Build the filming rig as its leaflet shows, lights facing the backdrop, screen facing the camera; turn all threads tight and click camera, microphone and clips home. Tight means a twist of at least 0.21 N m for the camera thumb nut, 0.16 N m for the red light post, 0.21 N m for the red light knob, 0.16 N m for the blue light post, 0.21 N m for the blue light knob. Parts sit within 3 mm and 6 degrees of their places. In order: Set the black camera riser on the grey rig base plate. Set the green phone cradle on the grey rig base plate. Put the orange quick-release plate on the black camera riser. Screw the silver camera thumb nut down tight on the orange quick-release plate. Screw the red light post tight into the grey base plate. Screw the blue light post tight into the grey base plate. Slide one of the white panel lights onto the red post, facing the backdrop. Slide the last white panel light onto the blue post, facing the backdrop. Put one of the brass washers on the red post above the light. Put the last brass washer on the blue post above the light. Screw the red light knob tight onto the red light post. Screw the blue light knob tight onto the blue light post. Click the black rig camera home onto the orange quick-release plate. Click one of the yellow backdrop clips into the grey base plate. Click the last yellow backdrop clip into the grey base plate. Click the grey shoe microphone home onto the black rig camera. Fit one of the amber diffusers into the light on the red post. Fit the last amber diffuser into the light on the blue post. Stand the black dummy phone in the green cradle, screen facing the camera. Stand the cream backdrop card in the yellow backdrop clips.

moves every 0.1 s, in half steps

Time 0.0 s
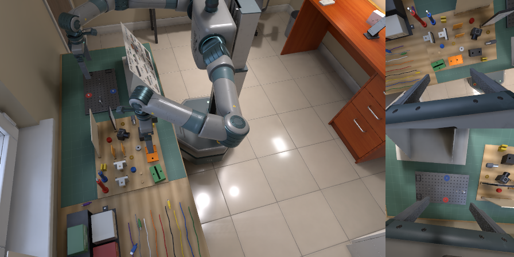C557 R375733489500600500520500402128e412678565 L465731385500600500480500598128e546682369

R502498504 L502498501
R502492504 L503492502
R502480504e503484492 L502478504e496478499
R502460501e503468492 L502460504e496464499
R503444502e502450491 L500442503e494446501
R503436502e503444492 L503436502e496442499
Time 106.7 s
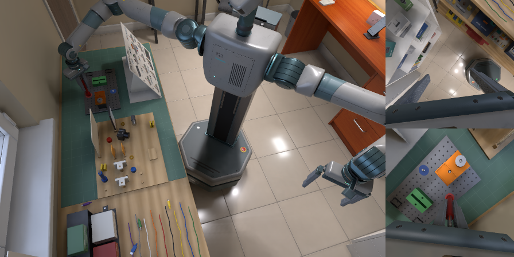C557 R358774491500600500435500424018e412673547 L630713321500600500412500548128e696664372

R502498500500644500500e500508500 Le499498498
R502498500500644500500
R502498500500642500500
R502498500500642500500
R502498500500644500500
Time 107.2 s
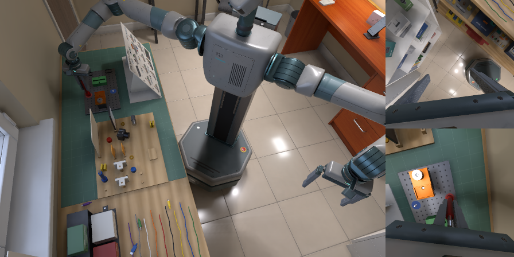C557 R357774491500600500402500519018e412674547 L630713321500600500412500548128e696664372

R502498500500644500500
R502498500500644500500
R502498500500644500500
R504498501500644500500
R504498501500644500500
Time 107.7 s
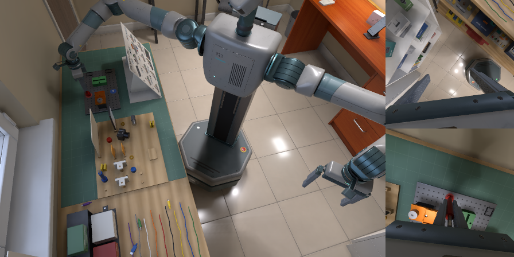C557 R357774491500600500460500592018e412673547 L630713321500600500412500548128e696664372

R504498501500644500500
R502498500500644500500
R502498500500644500500e500508500 Le499498498
R502498500500642500500
R502498500500642500500
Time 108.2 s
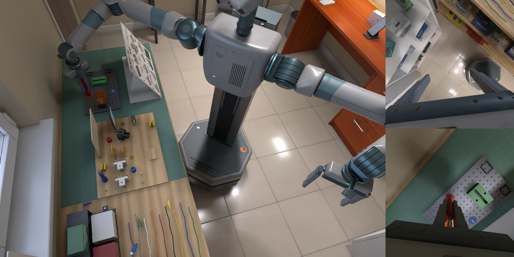C557 R357774491500600500560500580018e412673547 L630713321500600500412500548128e696664372

R502498500500644500500
R502498500500644500500
R502498500500644500500
R502498500500642500500
R502498500500610500500
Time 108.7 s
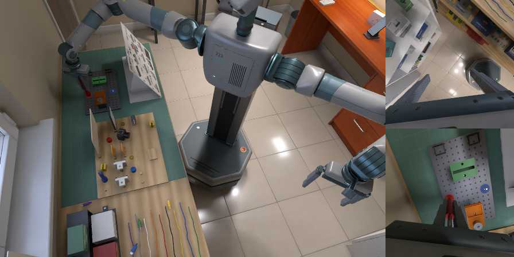C557 R358774491500600500597500477018e412673547 L630713321500600500412500548128e696664372

R502498500500564500500
hold
hold
hold
hold
R502498500500454500510
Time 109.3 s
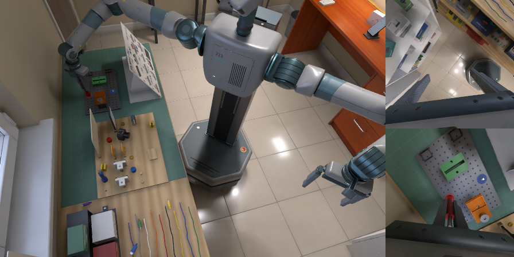C557 R358774491500600500591500460018e412673547 L630713321500600500412500548128e696664372

R502498500500406500500
R502498500500370500500
R502498500500360500500
R501498502500358500500e499504504
R501498502500356500500
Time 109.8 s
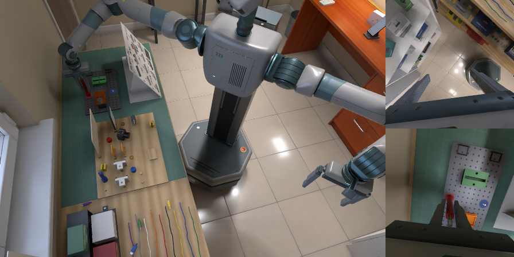C557 R358774490500600500595500532028e412673547 L630713321500600500412500548128e696664372

R502498500498356500500
R502498500500356500500
R501498502500356500500
R501498502500356502500
R500498500498358500500
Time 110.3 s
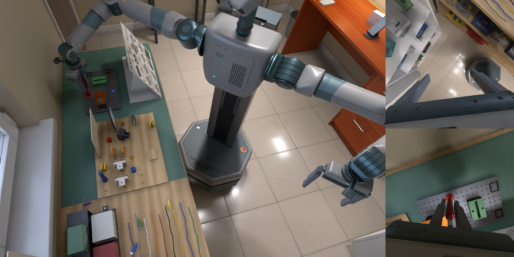C557 R358774491500600500508500600028e412673547 L630713321500600500412500548128e696664372

R500498500498358500500
R502498500500358500500
R501498502500356500500
R501498502500356500500e500506502
R501496502500356500500
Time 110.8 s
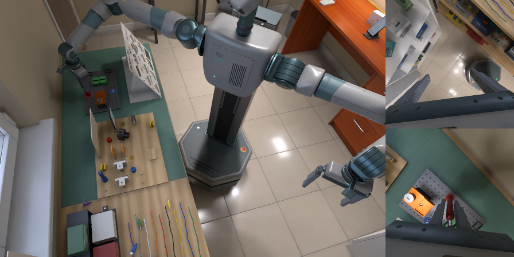C557 R358774491500600500417500556028e412673547 L630713321500600500412500548128e696664372

R502498500500356500500
R502498500500356500500
R502498500500358500500
R501498502500358500500
R501498502500358500500
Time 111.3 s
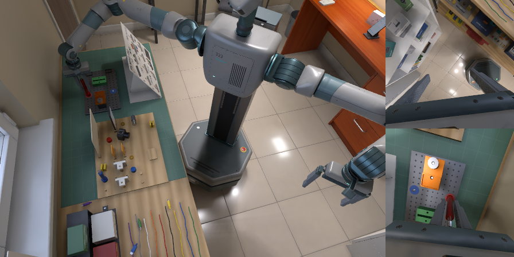C557 R358774491500600500407500464028e412673547 L630713321500600500412500548128e696664372

R501498502500356500500
R502498500500356500500
R502498500500356500500
R502498500500356500500e500508500 Le499498498
R500498502500356500500
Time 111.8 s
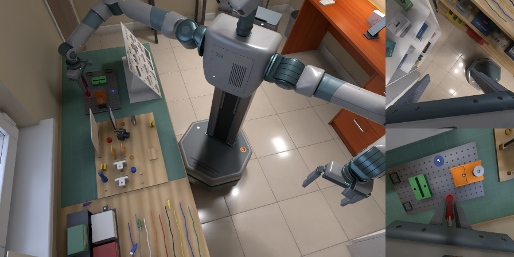C557 R358774491500600500496500400028e412673547 L630713321500600500412500548128e696664372

R500498500500358500500
R500498502500392500500
R501498502502436500500
hold
R502498500500494500500
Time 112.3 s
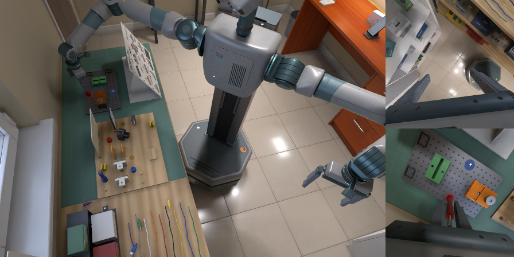C557 R357774491500600500561500421028e412674547 L630713321500600500412500548128e696664372

hold
R502498500
R502498500500514500484
R501498502500556500500
R502498500500600500500
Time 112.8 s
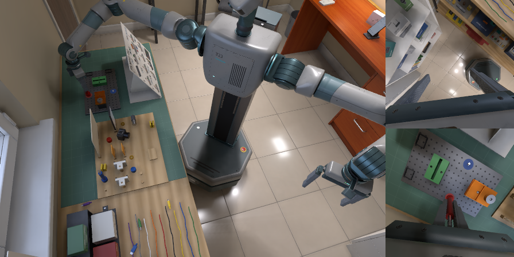C557 R357774491500600500554500416018e412674547 L630713321500600500412500548128e696664372

R502498500500630500500
R502498500500640500500
R502498500500644500500
R502498500500644500500
R502498500500644500500
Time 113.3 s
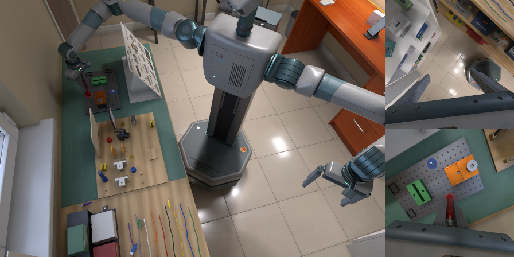C557 R358774491500600500458500409018e412673547 L630713321500600500412500548128e696664372

R502498500500644500500
R502498500500644500500e500506500 Le499498498
R502498500500644500500
R502498500500642500500
R502498500500642500500
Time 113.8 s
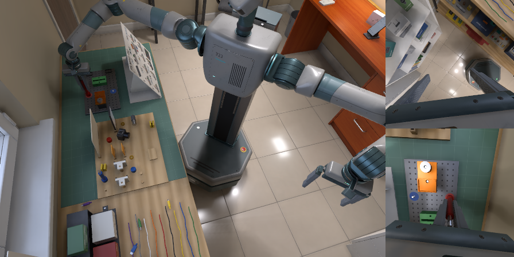C557 R357774491500600500400500493018e412673547 L630713321500600500412500548128e696664372

R502498500500644500500
R502498500500644500500
R502498500500644500500
R502498500500644500500
R502498500500644500500
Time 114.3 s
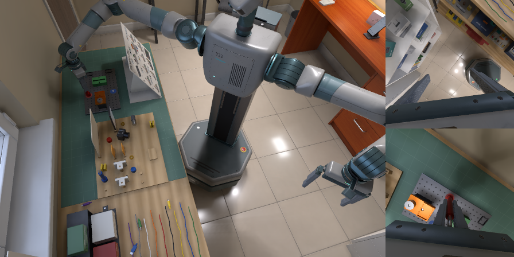C557 R357774491500600500445500584018e412673547 L630713321500600500412500548128e696664372

R502498500500644500500e500506500 Le499498498
R502498500500644500500
R502498500500642500500
R502498500500642500500
R502498500500644500500
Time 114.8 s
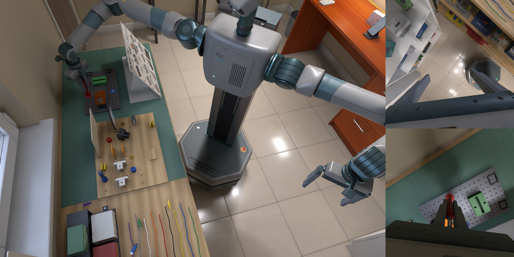C557 R357774491500600500546500589018e412673547 L630713321500600500412500548128e696664372

R502498500500644500500
R502498500500644500500
R502498500500644500500
R502498500500644500500
R502498500500638500500
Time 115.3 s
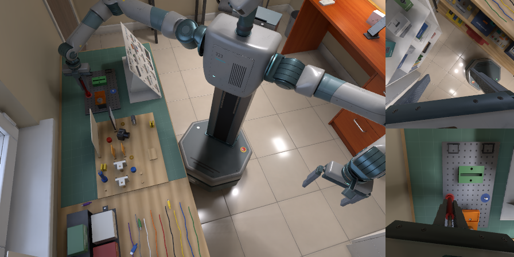C557 R357774491500600500600500503018e412673547 L630713321500600500412500548128e696665372

R502498500500600500500
R502498500500556500500
hold
hold
hold
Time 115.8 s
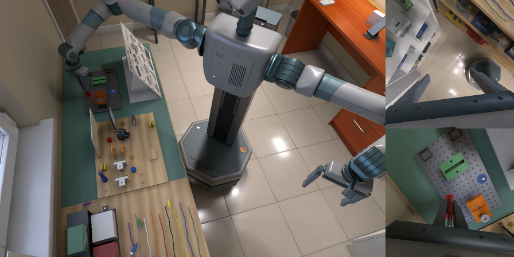C557 R357774491500600500591500459018e412673547 L630713321500600500412500548128e696664372

hold
R502498500500452500510
R502498500500404500500
R502498500500370500500
R502498500500360500500
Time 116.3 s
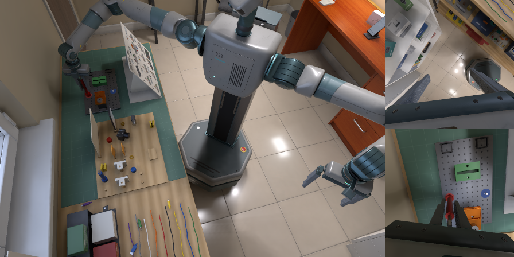C557 R358774490500600500599500511028e412673546 L630713321500600500412500548128e696664372

R501498502500358500500
R501498502500356500500
R501498502500356500500
R502498500500356500500
R502498500498356500500
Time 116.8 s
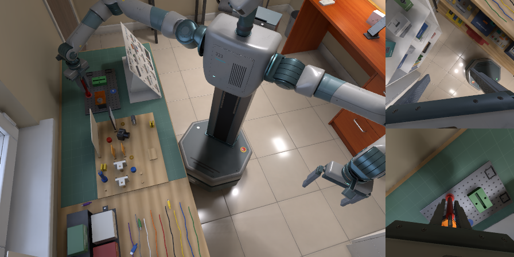C557 R358774490500600500539500592028e412672546 L630713321500600500412500548128e696665372

R502498500498356500500
R501498502498356500500
R500498502500358502500e500506502
R500498502500358502500
R502496500500356500500
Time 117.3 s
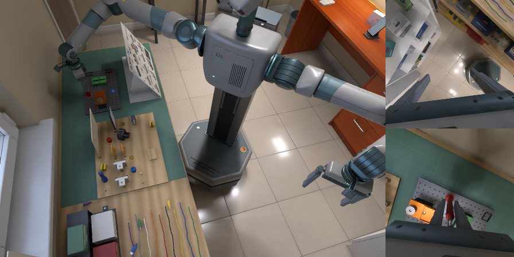C557 R358774491500600500447500585028e412673547 L630713321500600500412500548128e696665372

R502496500500356500500
R502498500500356500500
R502498500500356500500
R502498500500356500500
R501498502500356500500
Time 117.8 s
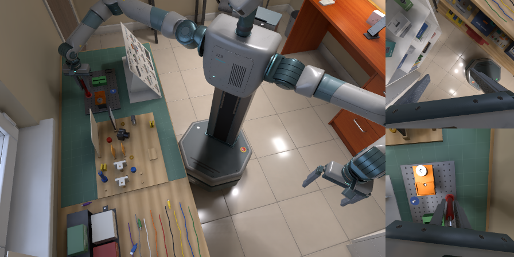C557 R358774490500600500401500484028e412672546 L630713321500600500412500548128e696665372

R501498502500358500500
R501498502500358500500
R502498500500356500500
R502498500500356500500
R502498500500356500500e498508501
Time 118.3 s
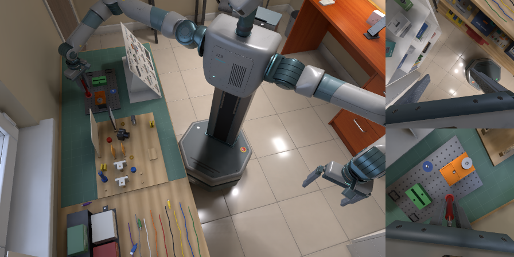C557 R358774490500600500456500410028e412672546 L630713321500600500412500548128e696665372

R501498502500356500500
R500498500500356500500
R501498502500358500500
R502498500500390500500
R502498500500436500500
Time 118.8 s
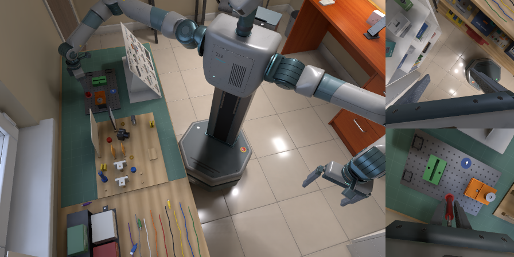C557 R358774491500600500558500418028e412673547 L630713321500600500412500548128e696665372

hold
hold
hold
hold
R501498502500548500484
R501498502500596500500
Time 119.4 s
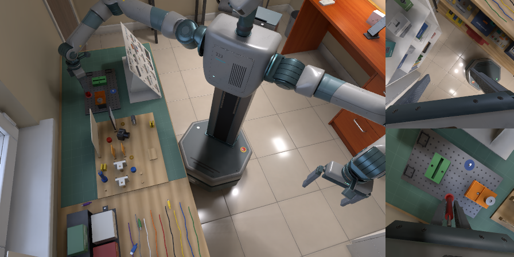C557 R357774491500600500558500418017e412673547 L630713321500600500412500548128e696665372

R502498500500630500500
R501498502500640500500
R501498502500642500500
R501498502500644500500
R501498502500644500500
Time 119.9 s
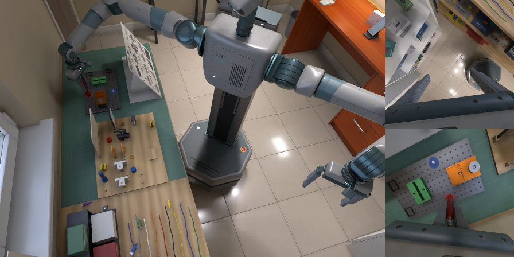C557 R357774491500600500462500407018e412672546 L630713321500600500412500548128e696665372

R501498502500644500500e500506502
R502498500500644500500
R502498500500644500500
R502498500500644500500
R502498500500644500500
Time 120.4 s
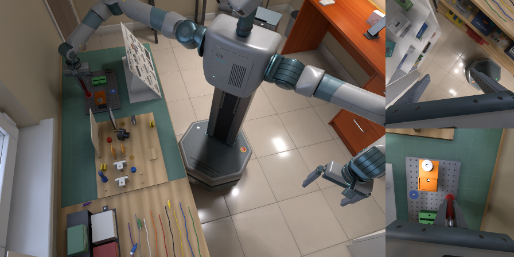C557 R357774491500600500403500478018e412673547 L630713321500600500412500548128e696665372

R501498502500644500500
R501498502500644500500
R501498502500644500500
R501498502500644500500
R502498500500644500500
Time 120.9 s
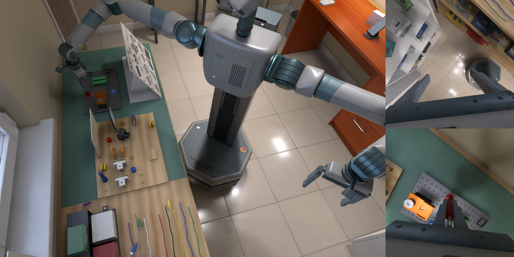C557 R357774491500600500441500581018e412672546 L630713321500600500412500548128e696665372

R502498500500642500500
R502498500500642500500e498506501
R502498500500644500500
R501498502500644500500
R501498502500644500500
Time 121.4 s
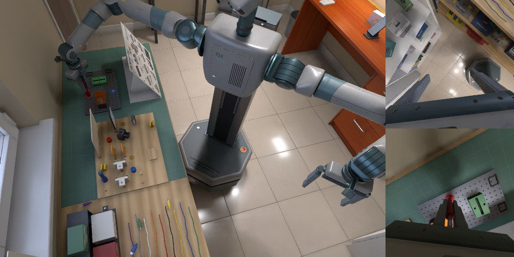C557 R357774491500600500542500591018e412673547 L630713321500600500412500548128e696664372

R501498502500644500500
R501498502500644500500
R502498500500644500500
R502498500500644500500
R502498500500642500500
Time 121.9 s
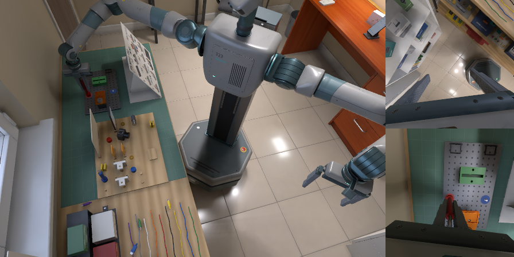C557 R357774491500600500600500507018e412672546 L630713321500600500412500548128e696664372

R501498502500610500500
R501498502500564500500
hold
hold
hold
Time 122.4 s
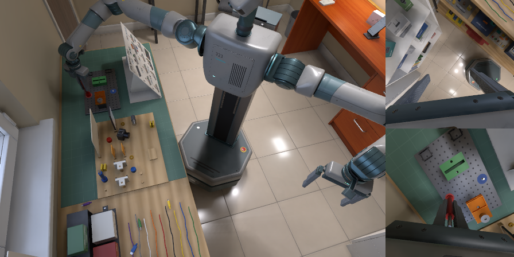C557 R357774491500600500591500459018e412672546 L630713321500600500412500548128e696664372

hold
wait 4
R501498504500454500510e500506502
R501498504500408500500
R501498502500374500500
R502498500500364500500
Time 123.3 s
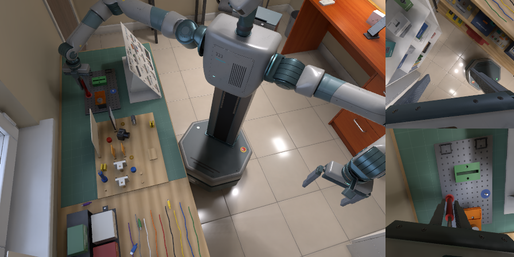C557 R357774491500600500600500509028e412672547 L630713321500600500412500548128e696665372

R502498499500362500500
R502498500500360500500
R502498500500360500500
R501498502500360500500
R502498500498362500500
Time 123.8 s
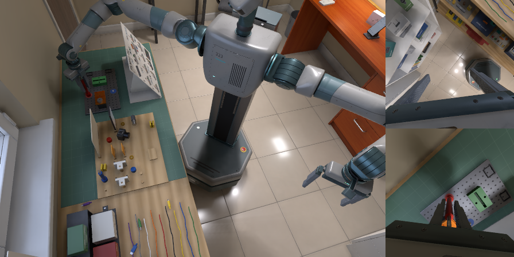C557 R358775491500600501543500590028e412672546 L630713321500600500412500548128e696665372

R500498500498362500500
R500498500498362500500e499508504
R501498502500360502500
R502498500500360502500
R501498502500360500500
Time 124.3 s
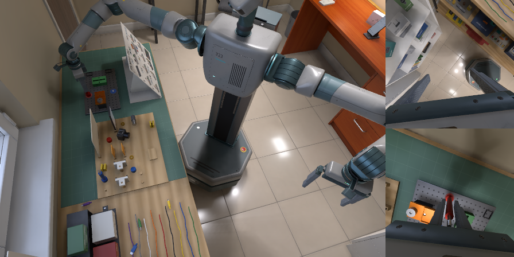C557 R358774491500600500454500589028e412673547 L630713321500600500412500548128e696665372

R502498500500362500500
R502498500500368500500
R502498500500406500500
hold
hold
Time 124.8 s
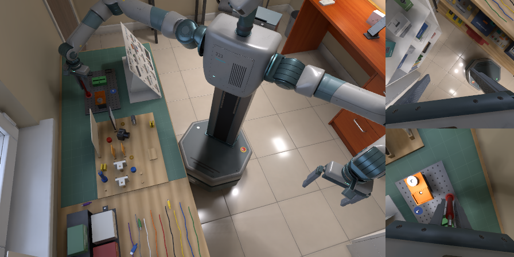C557 R358774491500600500404500526028e412673547 L630713321500600500412500548128e696665372

hold
hold
R502498500500548500473
R502498500500594500500
R500498500500630500500
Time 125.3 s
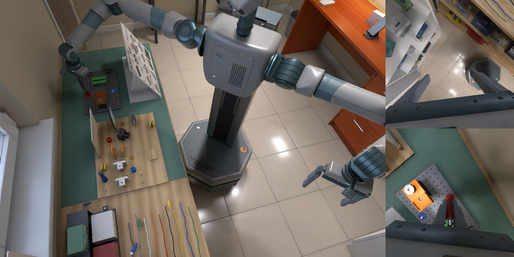C557 R358774491500600500417500555017e412673547 L630713321500600500412500548128e696665372

R500498500500642500500
R500498500500644500500
R500498500500646500500
R500498500500646500500
R500498502500646500500e500506502
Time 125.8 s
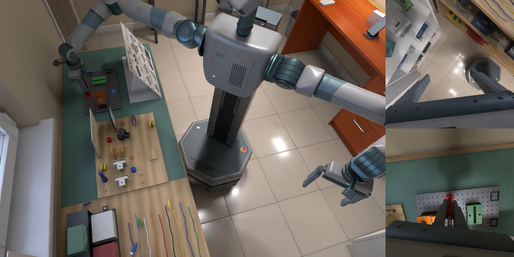C557 R358775491500600500498500600017e412672546 L630713321500600500412500548128e696665372

R500498502500644500500
R500498502500644500500
R500498502500646500500
R500498502500646500500
R500498502500646500500
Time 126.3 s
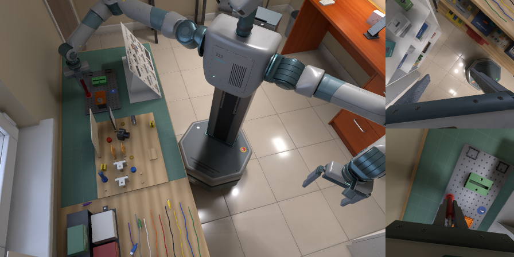C557 R358775490500600500591500541017e412673546 L630713321500600500412500548128e696665372

R501498502500638500500
R501498502500598500500
R501498502500554500500
hold
hold
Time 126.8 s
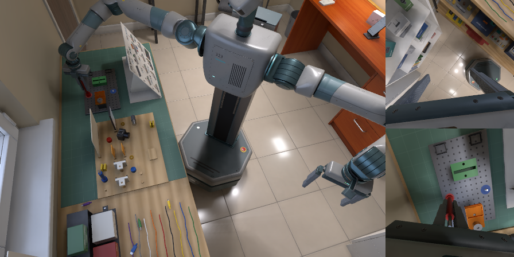C557 R357775491500600500599500489018e412672546 L630713321500600500412500548128e696665372

hold
hold
R501498502500502500521
hold
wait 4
R502490500
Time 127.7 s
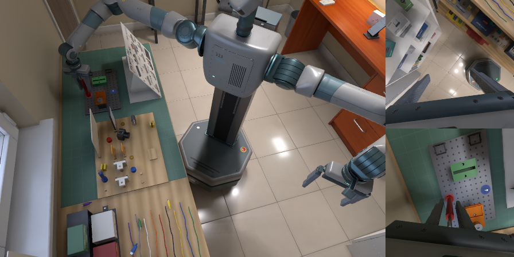C557 R357775491500600500599500488038e412672546 L630713321500600500412500548128e696665372

R502474500
R502454500
R502438500
R502428500e507492514
R502422500
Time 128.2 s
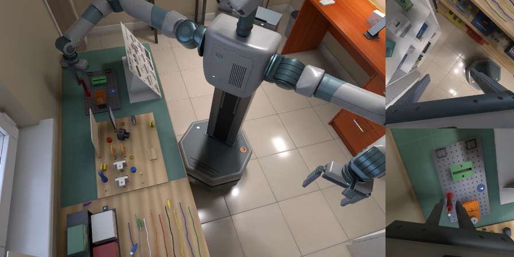C557 R358764491500600500599500488038e413670549 L630713321500600500412500548128e696665372

R502418500
R502414500
R504410484500492500500
R506410456500476500500
R511428418500456500500
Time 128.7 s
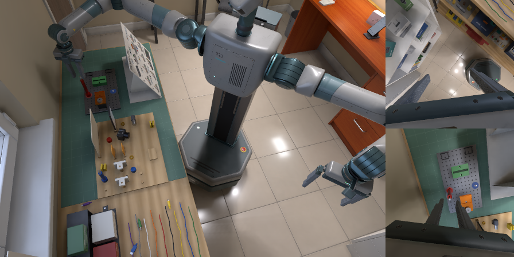C557 R358747488500600500600500492038e415668551 L630713321500600500412500548128e696664372

R516458382500436500500
R519488359502422500500
R521504349502416500500
R524510345500416500500
R530510347500416500500
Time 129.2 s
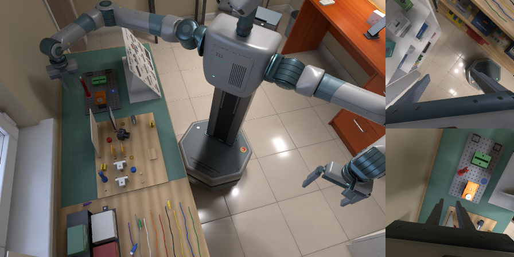C557 R361744456500600500586500551038e405680532 L630713321500600500412500548128e696664372

R536512348500414500500e468552375
R539512351500414500500e475544373
R543512352498414500500e481538372
R549512353498414500500e487532372
R555512355498414501500e495530375
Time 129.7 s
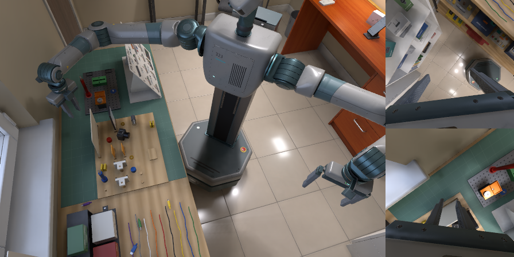C557 R370747424501600500538499592038e399689505 L630713321500600500412500548128e696665372

R560510358500412502500
R566512361500412502500
R572512363500414500500
R577512366498414500500
R580512369498414500500
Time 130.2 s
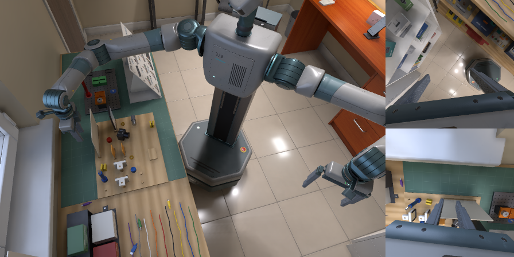C557 R382749396500600501481499598038e400694478 L630713321500600500412500548128e696665372

R586512372498414500500
R588510373498416500500
R589512377500418502500
R585512384498422501500
R574516405498434500500
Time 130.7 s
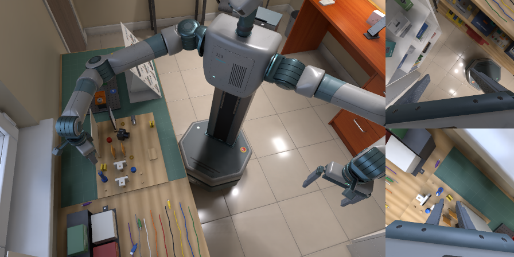C557 R400752369500600501427499569038e408696453 L631713321500600500412500548128e696665372

R556520429498450500500
R532518458500468500500
R515512481
hold
hold
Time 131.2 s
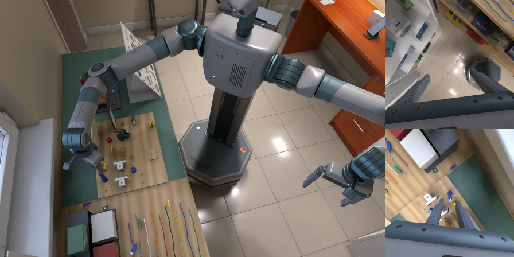C557 R407756358500600501413500549038e412696443 L631713321500600500412500548128e696665372

hold
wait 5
R497516503498500500500
R497536503
R497564503
R497582503
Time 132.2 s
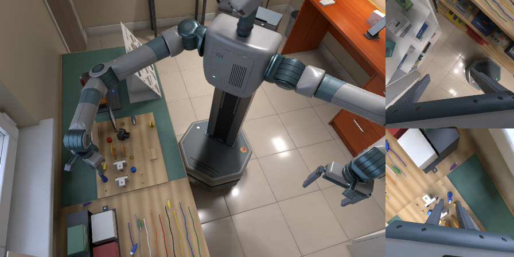C557 R407761359500600500413500549038e413699444 L631713321500600500412500548128e696665372

R500596502
R500596502
R500584502
R499564504
R499538504
